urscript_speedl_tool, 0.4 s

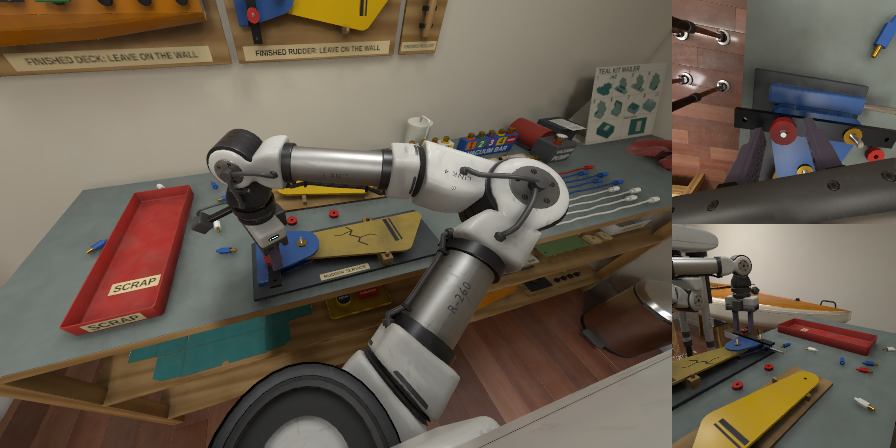R -137 387 293, 0 100 0, -62 0 78, 44. Base. Camera 474, 0 71 71, 100 0 0

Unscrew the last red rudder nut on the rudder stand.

speedl(in_tool([0.000, -0.001, 0.004, 0.00, 0.00, -0.02]), a=5)
rq_move(254)
set_base([0.000, 0.000, 0.000])
